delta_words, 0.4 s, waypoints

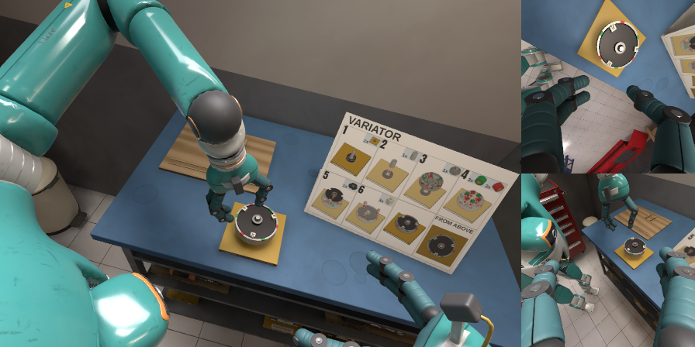R 158 357 119, -59 50 64, 76 5 65, 126, tips 0 -75 146, 12 74 147, -12 74 147. L 32 483 331, 25 97 5, 91 -25 33, 48, tips 0 33 145, 12 -32 147, -12 -32 146. Base. Camera 687, 10 75 66, 99 -14 0

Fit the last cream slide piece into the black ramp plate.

done
